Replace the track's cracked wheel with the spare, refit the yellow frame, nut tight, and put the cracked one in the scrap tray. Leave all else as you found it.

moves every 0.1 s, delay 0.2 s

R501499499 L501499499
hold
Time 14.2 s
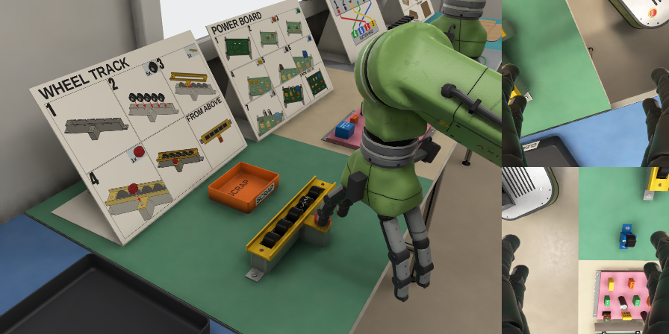C532 R579576427494600496414497551126t518426647i518574647m482574647r482426647e642540387 L538598362502600509552506415126t518574647i518426647m482426647r482574647e597550311

Re498506501 Le500499500
hold
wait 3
B503497492
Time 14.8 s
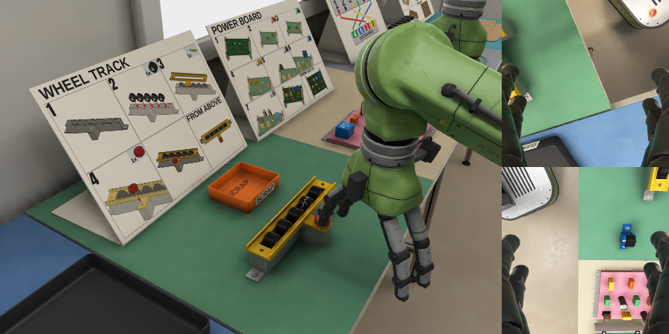C532 R579576427494600496414497551126t518426647i518574647m482574647r482426647e641541388 L538598362503600509552506415126t518574647i518426647m482426647r482574647e597550311

B510490475
B517482458
B520478449
L498502506 B519479450
B515484462
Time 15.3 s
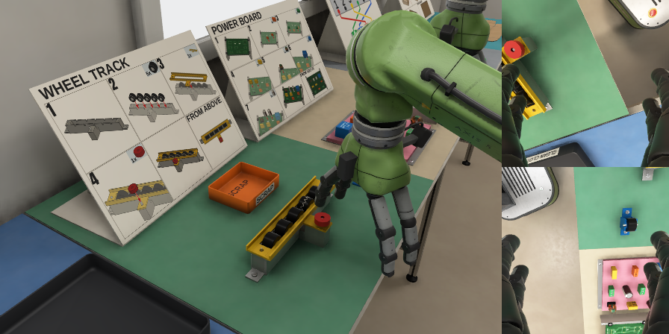C532 R584576440494600497420497560126t518426647i518574647m482574647r482426647e642541395 L537597380503600509543507410126t518574647i518426647m482426647r482574647e590550323

B508492481
hold
hold
hold
hold
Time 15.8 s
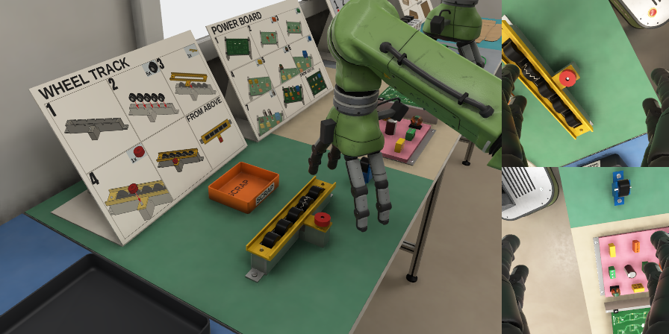C532 R588576450493600497424497565126t518426647i518574647m482574647r482426647e644541400 L537598393504600508536506407126t518574647i518426647m482426647r482574647e586550332

hold
hold
hold
hold
hold
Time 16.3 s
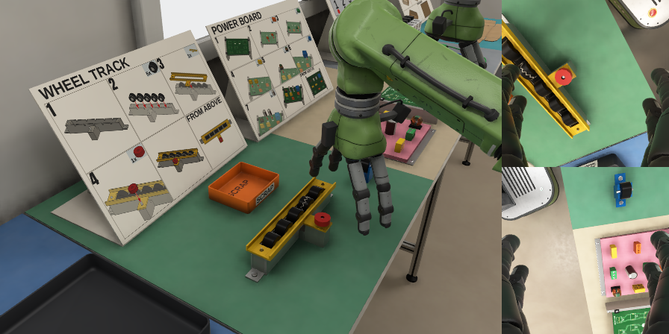C532 R588577451494600497424497565126t518426647i518574647m482574647r482426647e643541401 L536598394504600508536506407126t518574647i518426647m482426647r482574647e586550333

hold
R500500498
R500503500e499503501 L500499500e499502501
R500507501e499507501 Le498506502
R500510501e500511500 Le498509502
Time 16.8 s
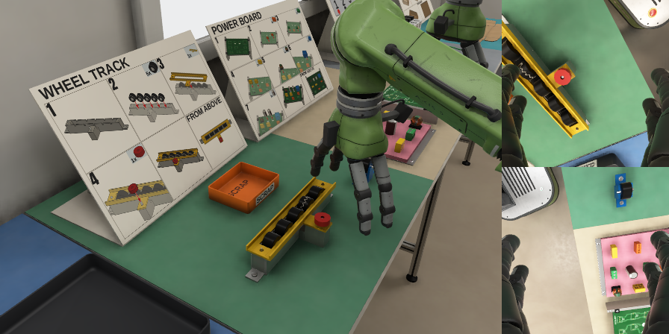C532 R588577450494600497424497565126t518426647i518574647m482574647r482426647e643541401 L537598393504600508536506407126t518574647i518426647m482426647r482574647e586550333

R501513499e500514500 Le498511503
R501515498e500516500 Le497513503
R501517498e500518500 Le496514504
R501519499e500519500 Le496513504
R501520499e499520501 Le496511504
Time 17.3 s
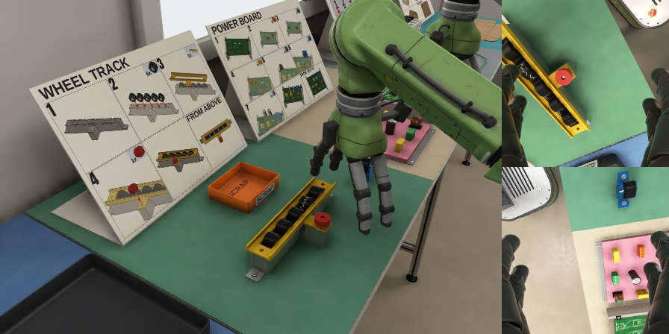C532 R588585450494600497424497565126t518426647i518574647m482574647r482426647e643549401 L537598393504600508536506407126t518574647i518426647m482426647r482574647e585556334

R501519499e500518500 Le496510504
R500515499e499515501 Le496509504
R500512499e499513501 Le497508503
R501509499e499511501 Le497506503
R501508499e500509500 Le498505503
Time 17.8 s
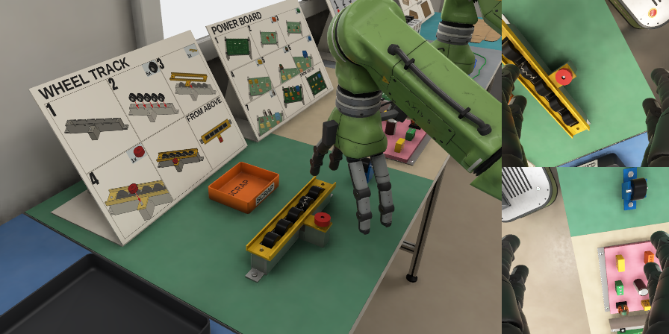C532 R588594450494600497424497565126t518426647i518574647m482574647r482426647e643558401 L537597393504600508536506407126t518574647i518426647m482426647r482574647e583562335

R501507499e500507500 Le498504502
R501506499e500506501 Le498503502
R501504499e499505501 L500500499e498502502
R501503499e499505501 Le498503502
R500504499e499506501
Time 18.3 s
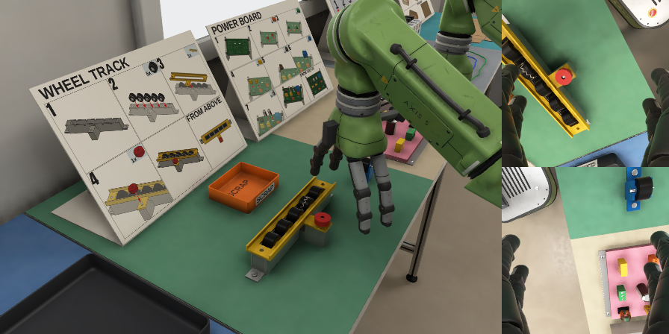C532 R588598450494600497424497565126t518426647i518574647m482574647r482426647e643562401 L537598393504600508536506407126t518574647i518426647m482426647r482574647e583564336

R500504499 L501500499
hold
hold
hold
hold
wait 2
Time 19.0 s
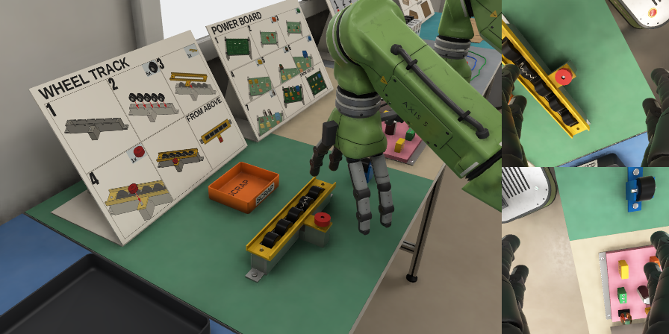C532 R588599450494600497424497565126t518426647i518574647m482574647r482426647e643563401 L537598393504600508536506407126t518574647i518426647m482426647r482574647e583565336

R501499499
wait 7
R490499491501497499500t500505500i500495500m500495500r500505500 L491500492501497501500t500495500i500505500m500505500r500495500
R479499482502494498500t500510500i500490500m500490500r500510500e497494504 L479502484502494502500t500489500i500511500m500511500r500489500
R468499475503490497500t500512500i500489500m500489500r500511500e494490506 L469503477503491504500t500488500i500512500m500512500r500488500
R462499470504487497500t500510500i500489500m500489500r500511500 L465504473504488505500t500490500i500511500m500511500r500489500
R459499468505484497500t500507500i500489500m500489500r500511500 L463504471505486507500t500493500i500511500m500511500r500489500
R459498468506483497500t500505500i500489500m500489500r500511500 L462504471505485508500t500495500i500511500m500511500r500489500
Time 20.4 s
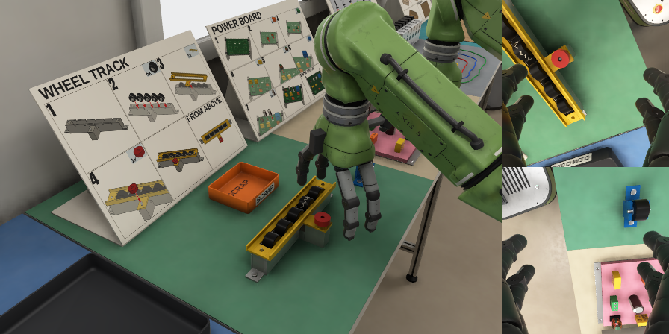C532 R576599441498600501416498554107t518439647i518562647m482562647r482438647e640561403 L525599385498599512547512412107t518561647i518439647m482439647r482561647e580567332

R459498468506482497500t500505500i500489500m500489500r500511500 L462504472504484508500t500495500i500511500m500511500r500489500
R459498467507481498500t500506500i500489500m500489500r500511500 L463504472503483508500t500494500i500511500m500511500r500489500
R459499467507481499500t500507500i500489500m500489500r500511500 L463504472503483509500t500493500i500511500m500511500r500489500
R459499467507481499500t500508500i500489500m500489500r500511500 L463504472503484509500t500492500i500510500m500510500r500490500
R459499467506482499500t500509500i500489500m500489500r500511500 L463504473502486508500t500491500i500505500m500505500r500495500
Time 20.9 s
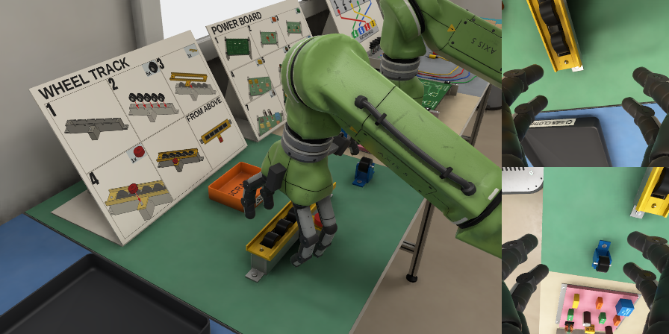C532 R556599427503599512404499528084t518447647i518547647m482547647r482453647e626559405 L506601372483597516566524428084t518553647i518453647m482453647r482547647e579569325

R460500467506483499500t500509500i500488500m500488500r500512500 L465504474501487507500t500491500i500504500m500504500r500496500
R461504469506485500500t500509500i500488500m500488500r500512500 L470503478501490506500t500491500
R464509471505487501500t500509500i500493500m500493500r500507500 L478502483501493505500t500492499i500518497m500518497r500483497
R474515479503491501500t500512500i500494500m500494500r500506500 L489501491t500499500i500501500m500501500r500499500
R485517487t500512500i500496500m500496500r500504500 Lt500499500
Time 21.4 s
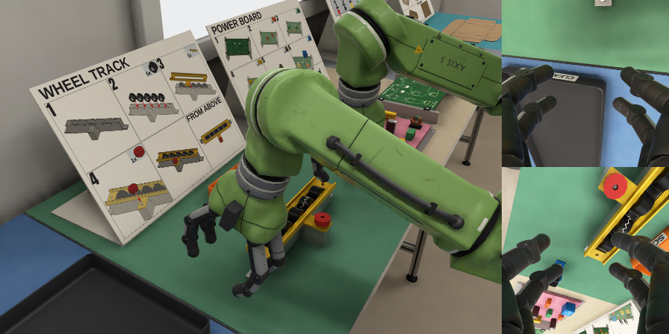C532 R535600410500597524400501498055t518460647i518531647m482531647r482469647e608557399 L487604360468594514577534446063t518540647i518461647m482461647r482539647e575569323

R495512495t500505499i500491498m500491498r500509498 L501499501
R500504499499499502500t500516495i500473491m500473491r500527491
Rt500504499i500496499m500496499r500504499
Rt500501501i500506502m500506502r500494502
R501500501500500500500
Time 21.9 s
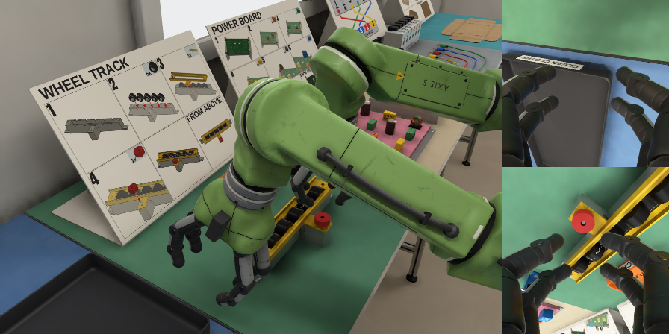C532 R529606405498597526400500492020t518477645i518513643m482513643r482487643e606559398 L485604358466593514577536447060t518538647i518462647m482462647r482538647e575569322

Ri500509502m500509502r500491502
L501499500
hold
R501499500 L502498500
hold
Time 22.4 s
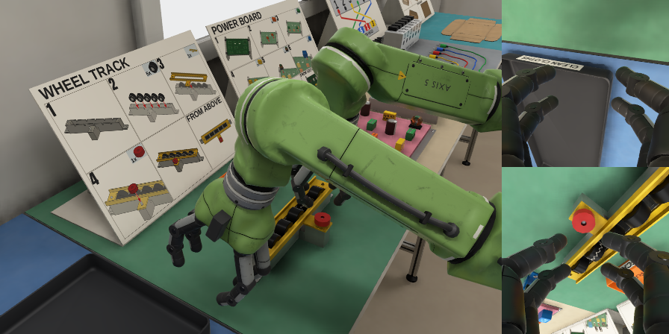C532 R529606406498597526400500492035t518474647i518525647m482525647r482475647e606559398 L485604358466593514577536447060t518538647i518462647m482462647r482538647e575569322

hold
R501499500
R501504500
R502513500
R502519499
R502520499
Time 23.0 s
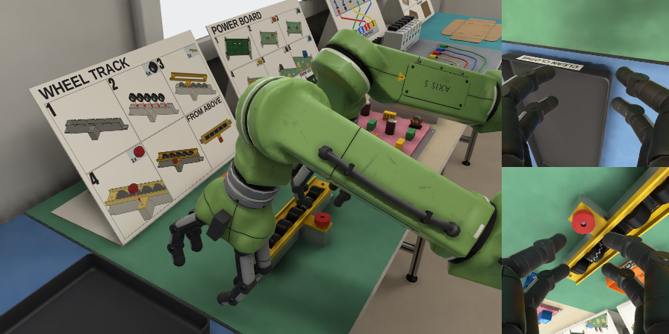C532 R529608405498597526400500492035t518474647i518526647m482526647r482474647e606560398 L485604358466593514577536447060t518538647i518462647m482462647r482538647e575569322

R501514500
R501506500
hold
hold
hold
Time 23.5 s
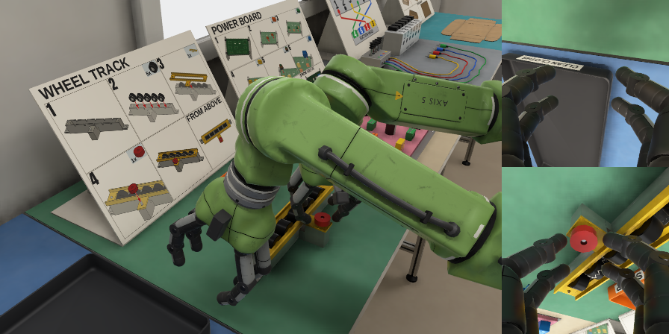C532 R529615405498597526400500492035t518474647i518526647m482526647r482474647e607562398 L485604358466593514577536447060t518538647i518462647m482462647r482538647e575569322

hold
R502498501
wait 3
R501500500t500506500i500494500m500494500r500506500
R501500500500499500500t500512500i500488500m500488500r500512500
R501500500500498500500t500504499i500495499m500495499r500505499
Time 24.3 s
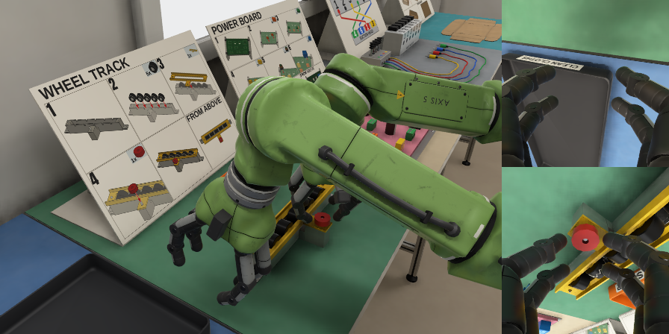C532 R529614405498597526400500492035t518474647i518526647m482526647r482474647e607562398 L485604358466593514577536447060t518538647i518462647m482462647r482538647e575569322

R500500500t500510496i500485494m500485494r500515494
R500500500500498500500t500517492i500474488m500477489r500523489
R500500499500497500500t500522490i500468484m500472486r500528486
R500499499500489500500i500470485m500481490r500519490
R499499499500480500500t500524489i500469485m500483491r500517491
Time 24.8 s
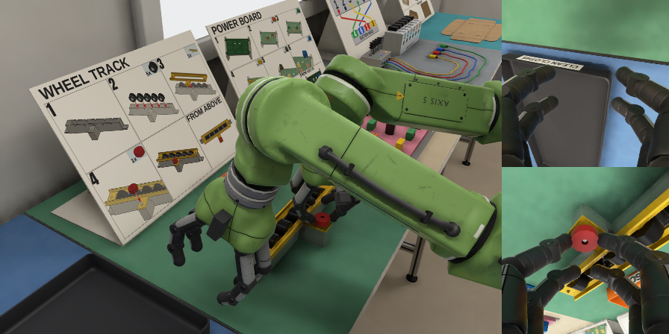C532 R529615405497597526401500488021t518481646i518518646m482505641r482495641e607562398 L485604358466593514577536447060t518538647i518462647m482462647r482538647e575569322

R498499498500469500500t500523490
R498499498500460501500e516502504
R498499497500456501500
R498499497500459500500
R499499498500474500500
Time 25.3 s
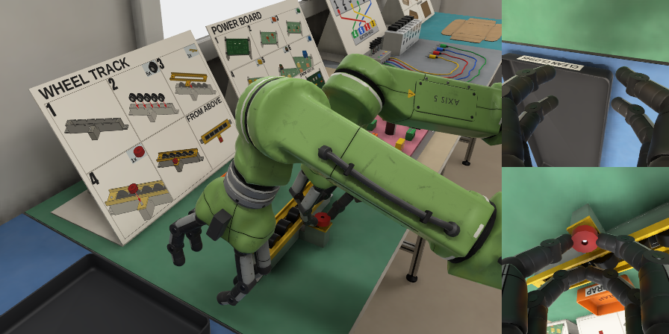C532 R527615405485597521419500442020t518482646i518518646m482505641r482495641e614563399 L485604358466593514577536447060t518538647i518462647m482462647r482538647e575568322

hold
hold
R501499499500500500500
R501499499500498500500
R501499499499492500500
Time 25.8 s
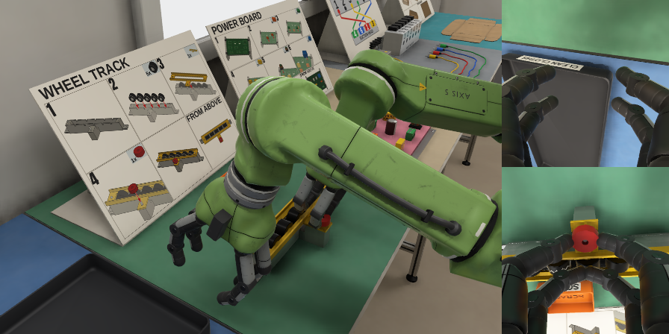C532 R526615404479596516440500420020t518482646i518518646m482505641r482495641e616564400 L485604358466593514577536447060t518538647i518462647m482462647r482538647e575568322

R500499498499483500500
R500499496500467500500
R500499495500453500500
R501499494500446500500
R502499494500444500500
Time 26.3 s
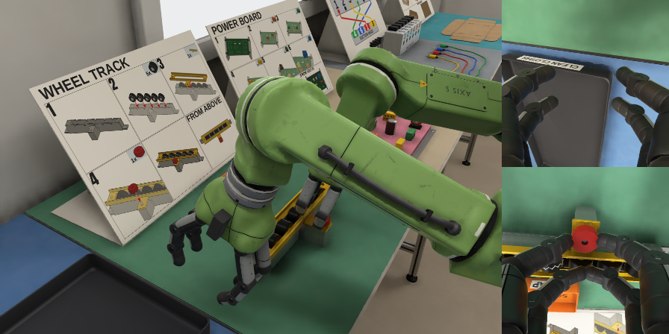C532 R525615402475597504482500402020t518482646i518518646m482505641r482495641e618564402 L485604358466593514577536447060t518538647i518462647m482462647r482538647e575568322

R503499494500444500500
R504499494500444500500
R506499495500444500500
R506499496500444500500
R507499497500444500500
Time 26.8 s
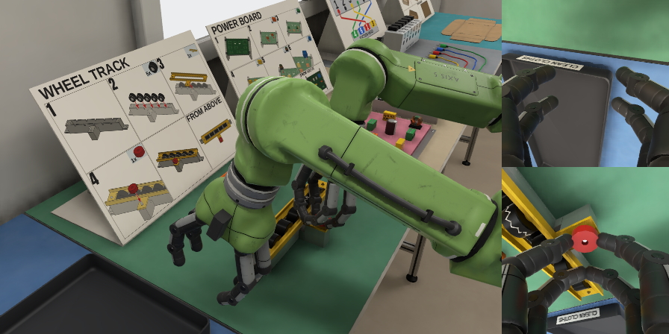C532 R526615398481597483567500425020t518482646i518518646m482505641r482495641e614561404 L485604358466593514577536447060t518538647i518462647m482462647r482538647e575568322

R507499498500444500500
R507499500500444500500e476480502 Le499501500
R508499501500444500500
R507499502500444500500
R506499503500444500500
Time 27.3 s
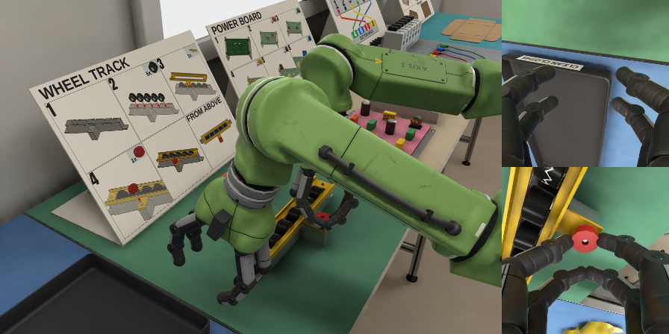C532 R531615397507597475596500527020t518482646i518518646m482505641r482495641e603553406 L485604358466593514577536447060t518538647i518462647m482462647r482538647e575568322

R506499504500444500500 L501499500
R505499505500444501500
R504499506500444501500
R502499506501443500500
R501499506501444500500
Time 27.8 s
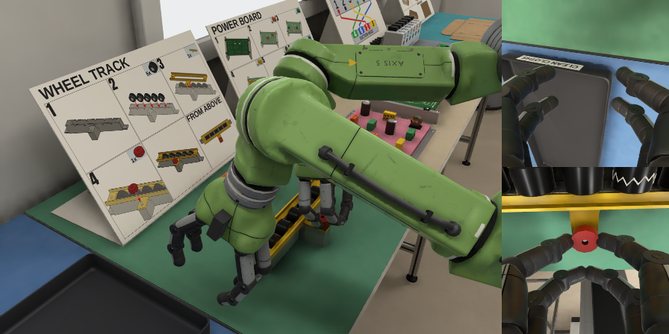C532 R533615400525597492528500596020t518482646i518518646m482505641r482495641e595544403 L485604358466593514577536447060t518538647i518462647m482462647r482538647e575568322

R500499506500446500500
R499499505500457500500
R499499503500470500500
R500499501500485500500
R501499500500495500500
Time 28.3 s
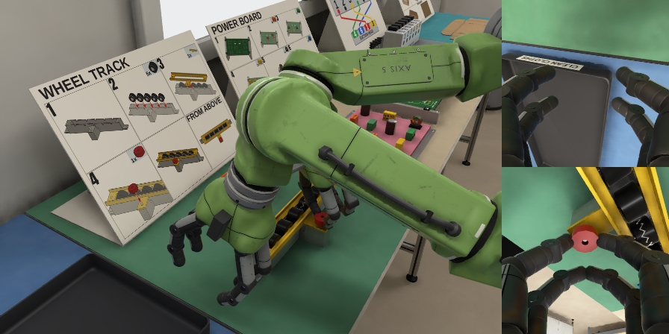C532 R533614403523597513451500587020t518482646i518518646m482505641r482495641e595540399 L485604358466593514577536447060t518538647i518462647m482462647r482538647e575568322

hold
R501499500
Rt500517493i500475490m500487494r500513494
R501499500500501500500t500506498i500491497m500495498r500505498
R501499500500503500500t500499500i500501500m500501500r500499500
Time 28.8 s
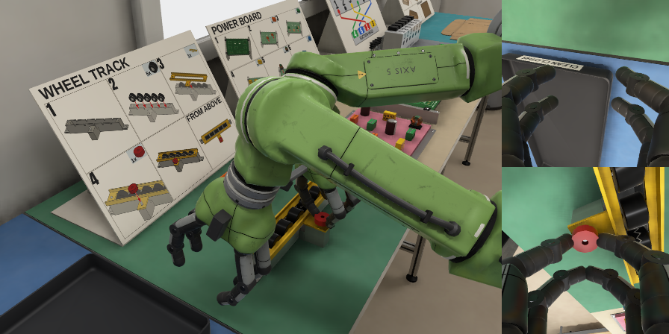C532 R533614404522596515444500583020t518482646i518518646m482505641r482495641e595540399 L485604358466593514577536447060t518538647i518462647m482462647r482538647e575568322

R502499499500510500500t500499500i500501500
R502499498500520501500t500499500i500502500m500502500r500498500
R502498496500536501500t500498500i500502500m500502500r500498500
R503497495500550500500t500495500i500504500m500507501r500493501
R501497494499557500500m500512503r500488503
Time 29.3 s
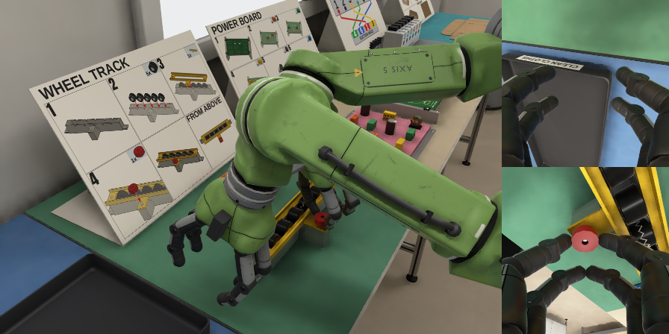C532 R533614402525597508471499596026t518480646i518521647m482508642r482492642e594541400 L485604358466593514577536447060t518538647i518462647m482462647r482538647e575568322

R500499494499559500500t500498500i500502500m500513504r500487504
R499499494500559500500m500510503r500490503
R499499495500559500500m500506502r500494502
R497499496500559500500m500504501r500496501
R496500497500560500500e520518504
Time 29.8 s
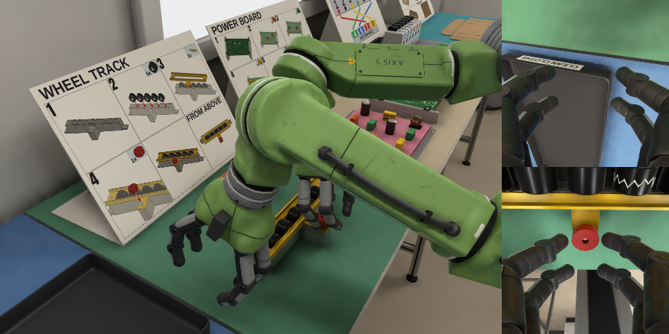C532 R532613398519597482569500572032t518476646i518524647m482522646r482478646e598548405 L485604358466593514577536447060t518538647i518462647m482462647r482538647e575568322

R495500498500559500500e522516502
R495500499500559501500
R495499501500560501500
R495499502500560500500
R496499503499559500500
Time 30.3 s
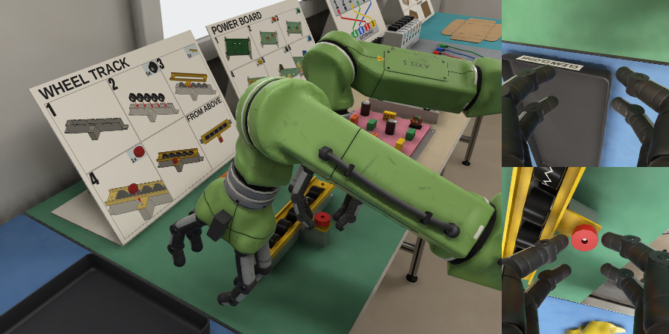C532 R528613398490597476593500463032t518476646i518524647m482524646r482476646e610558405 L485604358466593514577536447060t518538647i518462647m482462647r482538647e575569322

R496499504499559500500
R497500505500559500500
R498500505500559500500
R500499505500559500500
R501499506500559501500
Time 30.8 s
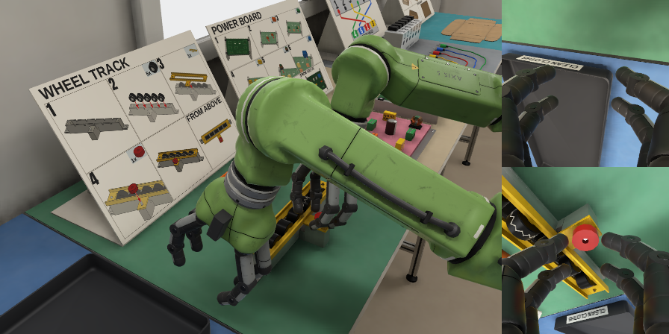C532 R526613401475597497512500401032t518476646i518524647m482524646r482476646e618563403 L485604358466593514577536447060t518538647i518462647m482462647r482538647e575569322

R502499506500560501500
R503499506500560500500
R505500505500559500500
R506500504500559500500
R507499502500559500500
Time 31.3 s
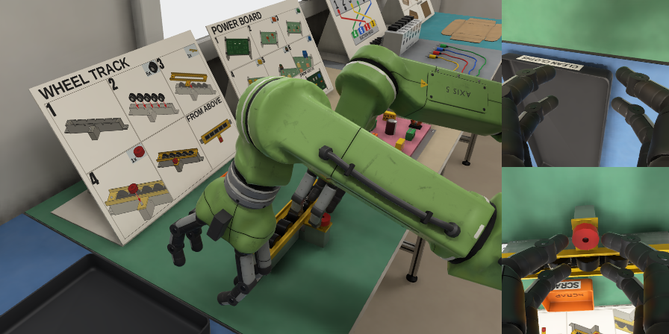C532 R527613404483597519425500434032t518476646i518524647m482524646r482476646e614564400 L485604358466593514577536447060t518538647i518462647m482462647r482538647e575569322

R507499501500559500500
R507500500500559500500
R507501499500557500500
R506501499500545500500
R504501499500530500500
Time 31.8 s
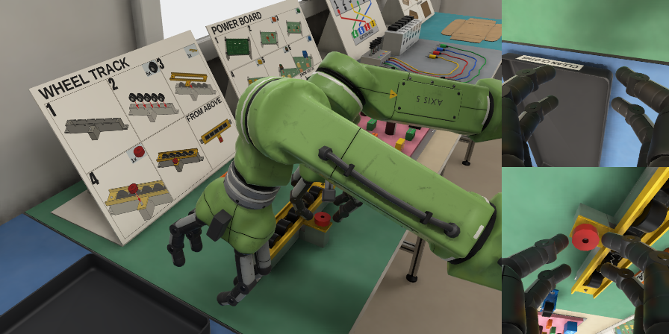C532 R531614405508597525406500534032t518476646i518524647m482524646r482476646e602560398 L485604358466593514577536447060t518538647i518462647m482462647r482538647e575569322

R503500499500515500500
R502499500500505500500
hold
hold
R500500500499499500500t500502500i500497500m500498500r500502500
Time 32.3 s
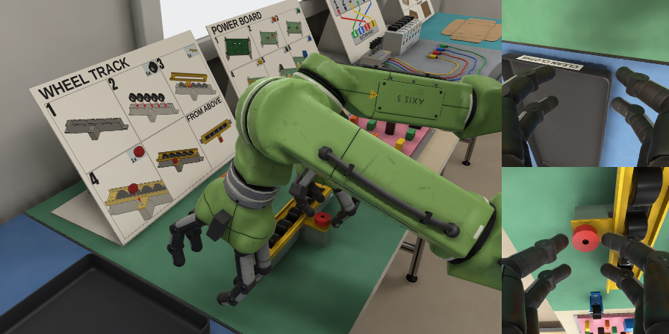C532 R532614404515596522419500559032t518476646i518524647m482524646r482476646e599559398 L485604358466593514577536447060t518538647i518462647m482462647r482538647e575569322

Rt500504500i500495500m500492500r500508500
R501500501500498500500t500504500m500496500r500504500
R501499501500497500500t500504500i500495500m500496500r500504500
R500499501500492500500t500499500i500498500m500495500r500505500
R499500501500484500500t500503499i500494498m500495498r500505498
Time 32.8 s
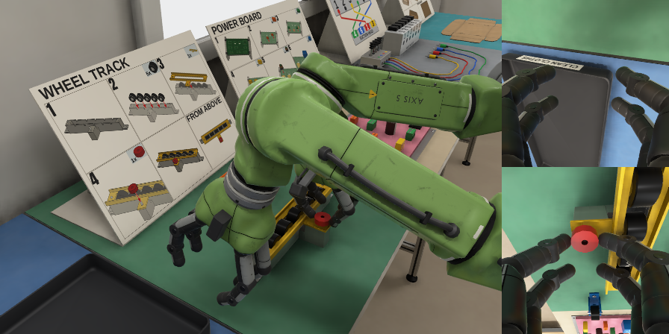C532 R532614405515597521418500557025t518479647i518520647m482519646r482481646e599559398 L485604358466593514577536447060t518538647i518462647m482462647r482538647e575569322

R498500501500467500500t500508497i500489496m500489496r500511496e512502499
R496499501500451501500t500512496i500484494m500486494r500514494
R495499500500443501500
R495499499500441500500t500511496i500483494m500492497r500508497
R495499498500441500500
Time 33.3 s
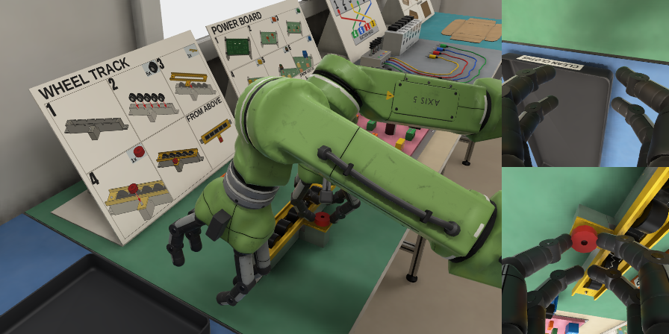C532 R529615405496597525401500484021t518481646i518518646m482506642r482494642e607561398 L485604358466593514577536447060t518538647i518462647m482462647r482538647e575568322

R496499497500441500500
R497499496500441500500
R498499495500441500500
R499499494500441500500
R500499494500441500500
